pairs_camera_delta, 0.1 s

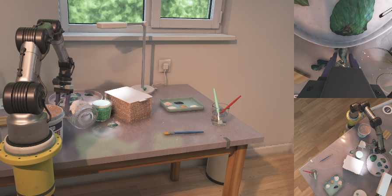R -408 70 1277, -11 99 10, 96 13 -25, 38. Camera 541, 4 -94 -34

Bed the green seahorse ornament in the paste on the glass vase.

position x=+0 y=+5 z=+3 rotation rx=+0.1 ry=+0.0 rz=+0.0
